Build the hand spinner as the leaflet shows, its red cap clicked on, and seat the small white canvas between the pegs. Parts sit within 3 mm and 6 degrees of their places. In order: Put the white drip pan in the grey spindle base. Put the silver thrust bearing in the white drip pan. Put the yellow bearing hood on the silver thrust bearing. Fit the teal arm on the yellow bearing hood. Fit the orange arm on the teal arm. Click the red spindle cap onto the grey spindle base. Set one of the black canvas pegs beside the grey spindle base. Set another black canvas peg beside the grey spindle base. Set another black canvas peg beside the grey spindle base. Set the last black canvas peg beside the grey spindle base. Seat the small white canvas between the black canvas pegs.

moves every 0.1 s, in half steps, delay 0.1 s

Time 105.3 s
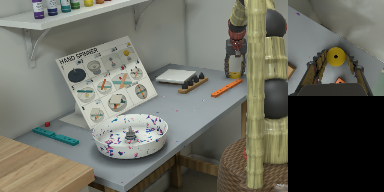C520 R598667756502594534600500495057e594555639

R503502499500500500490
R502502501500500500490
R502502501
hold
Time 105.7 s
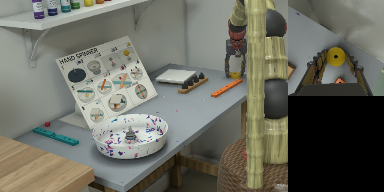C520 R598667756502594534600500495056e594555639

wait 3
R500480496
R494460487500498500500
R473452462500496500500
R454466434499492502500
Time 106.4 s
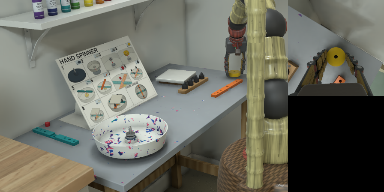C520 R597661754502594534600500495056e593550634

R443472419499490502500
R440472414497488503500
R439474416497486503500
R439476416497486503500
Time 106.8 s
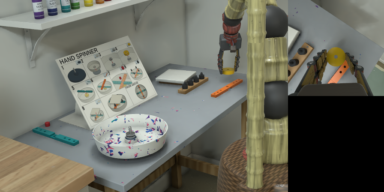C520 R584654736498594534600501503056e589539619

R440476414497486503500
R438476413497486503500
R438478413497484503500
R438480413497484503500
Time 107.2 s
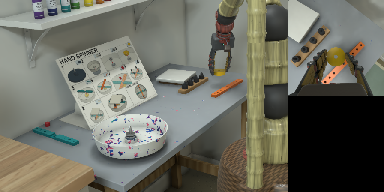C520 R573649720494594534599502512056e586532607

R438482413495482502500
R438482413496482500500
R438482413496482500500
R439482411496482500500
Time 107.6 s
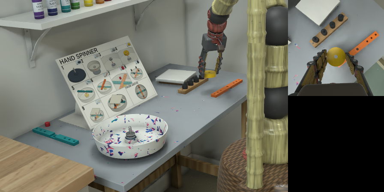C520 R558644699489594531597503526056e584525589

R438484413496482500500
R436486412497482501500
R436488412497480501500
R437488411496480500500
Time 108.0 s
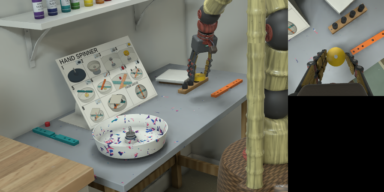C520 R546641683486595528593503536056e584522578

R436488412496480500500
R436490412497482503500
R437490411497482503500
R437492411495480502500
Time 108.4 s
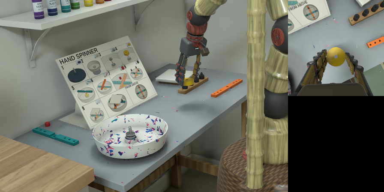C520 R531639661482595525586503550056e587520564

R435494410495480502500
R435496412495482502500
R435496410495482502500
R435496410497482503500
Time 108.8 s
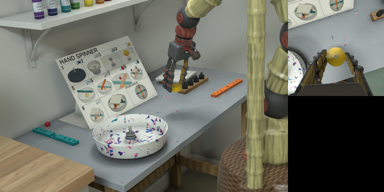C520 R517637642479596520579504561056e590520558

R437498411499482504500
R435500410499482502500
R436502408499484502500
R436504408501484503500
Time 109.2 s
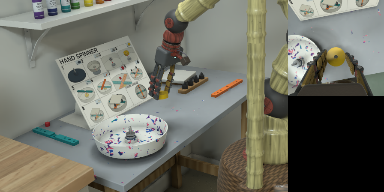C520 R503637623477596518571504571056e593520556

R435504410503486503500
R435506410503486503500
R435510410504488501500
R438518413504488501500
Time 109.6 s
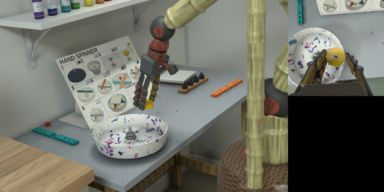C520 R491638606474595519564502577056e592520557

R447530425503490503500
R460538442501492503500
R476542466
R492542486
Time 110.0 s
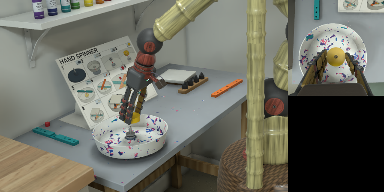C520 R479645590473594521559499581056e583521560

R499526497
Re496508500
hold
hold
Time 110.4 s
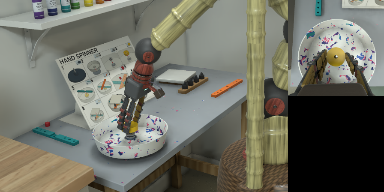C520 R479649589472594520559500581056e581522560

hold
hold
hold
R503498499
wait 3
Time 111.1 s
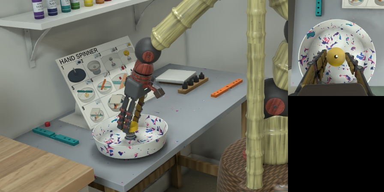C520 R479649589473594520559500581056e581522560

R503504503
R505508504
R504510501
R504508501
hold
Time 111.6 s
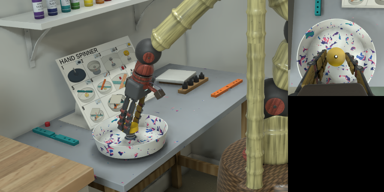C520 R479650589473594520559500581056e581523560

R502502501
hold
hold
R503512499
R503522499
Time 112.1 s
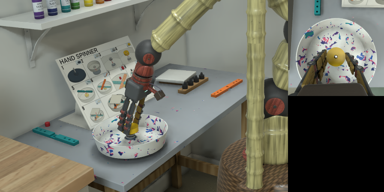C520 R479651590472594520559500581056e580523560

R503528499
R503526499
R503516499
hold
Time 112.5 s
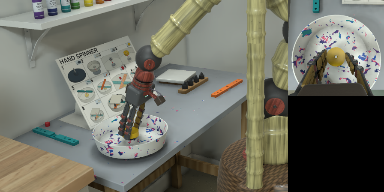C520 R479656590473594520559500581056e577524561

hold
R503500499499500502511
hold
hold
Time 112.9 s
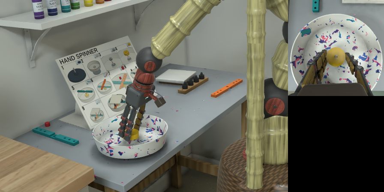C520 R479656590472594520559500581056e577524561

hold
hold
hold
hold
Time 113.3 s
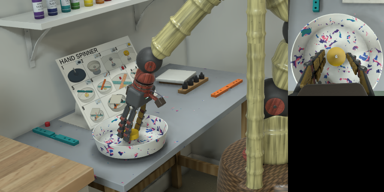C520 R479656589472594520559500581067e577524561

hold
R502472501
R502446501
R497440503500500500500
R488454508501500498472
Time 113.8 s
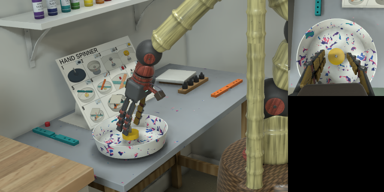C520 R479648590472594520558500581067e582522560

R471468515498500499500
R456480520494500500500
R438486530489500502500
R420484537486500503500
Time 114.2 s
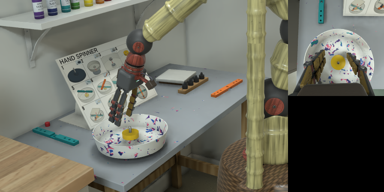C520 R469642594472595516558504581062e575522562

R408488541485500505500
R403492543486500508500
R405502544
R405510544498502506500
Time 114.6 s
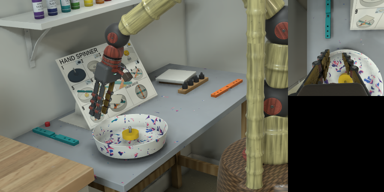C520 R448641603470595507558513580039e557525570

R406520542500502506500
R407526544502504507500
R407532543
R408534541504504501500
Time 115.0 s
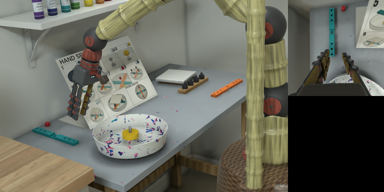C520 R427646612468594507560515579039e538534577

R408536541508504496500
R410536541512504492500
R415538539512504490500
R423538535510504489500
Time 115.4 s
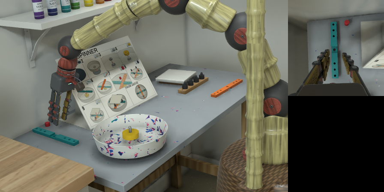C520 R407654621475596513562506578039e518548582

R441530527509504493500
R461520518
R482506508504500501500
R497502503502500501500
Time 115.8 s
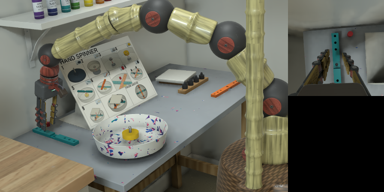C520 R398659625479596517564500577039e508558584

R503498499
hold
hold
hold
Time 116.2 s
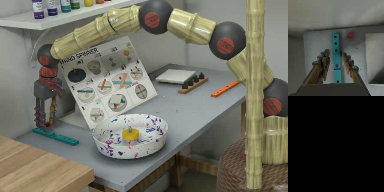C520 R397659625479596518564500577039e508559584

R501518503
R500536506500498500500
R502544505
R501532503
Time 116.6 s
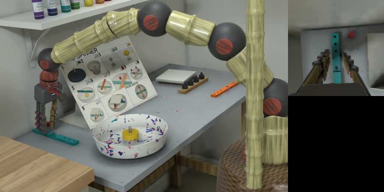C520 R397665626479596517563500578039e506561585

R503516499
R503506499
hold
R503500499500498500461
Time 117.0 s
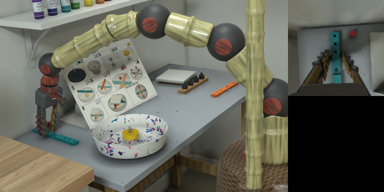C520 R397667626479596518563500578039e506562585

hold
hold
hold
hold
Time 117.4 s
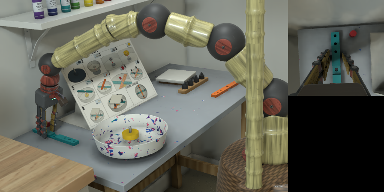C520 R397667626479596517562500578035e506562585

R504500501
hold
hold
hold
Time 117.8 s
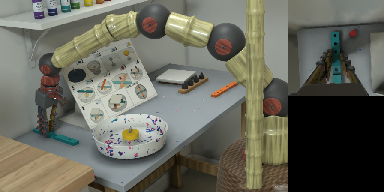C520 R397667626479596517562500578026e506562585

hold
hold
hold
R504478500499502502500
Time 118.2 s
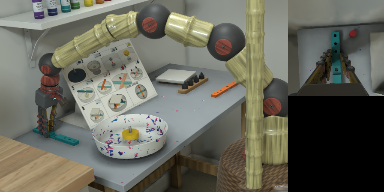C520 R397667626479596517562500578025e506562585

R512454496
R534434489498504506500
R557432478494508511500
R571426475490510515500
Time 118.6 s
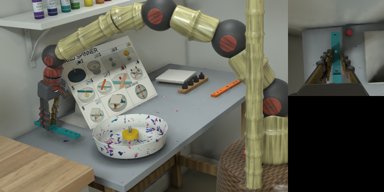C520 R403655624474595517565504576025e515551583

R576428473487512517500
R581438472486514516500
R587450472486516516500
R595472469486520510500
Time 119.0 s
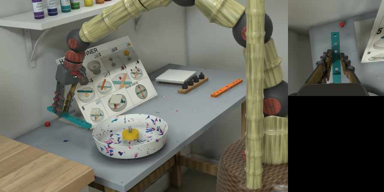C520 R420642618463592511571520568025e536535578

R601490465487524501500
R601500465488524498500
R602502465490524498500
R604502466492526493500
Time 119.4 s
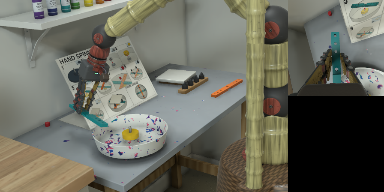C520 R442641610463592510581526552025e554527572

R602502465496526488500
R593502468503524482500
R586504470507522475500
R583504473512520473500
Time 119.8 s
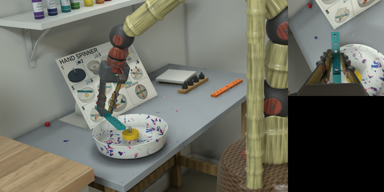C520 R462641603476596517592516537025e565523566

R579510476513518475500
R560516482511514483500
R538522489506510489500
R519516494
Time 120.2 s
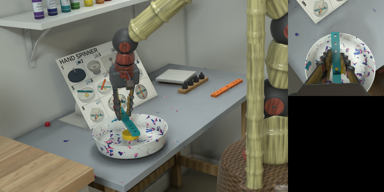C520 R474644600490596526596502528025e568522563

hold
hold
hold
R504506500
